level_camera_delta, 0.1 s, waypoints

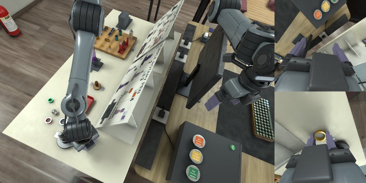R -133 716 144, 0 100 0, -75 -1 -67, 37. L 336 429 228, 0 100 0, -96 0 -28, 94. Base. Camera 1610, 10 86 51, 99 -11 0

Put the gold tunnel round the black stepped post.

R501452499500500499463 L500500500 B500500500
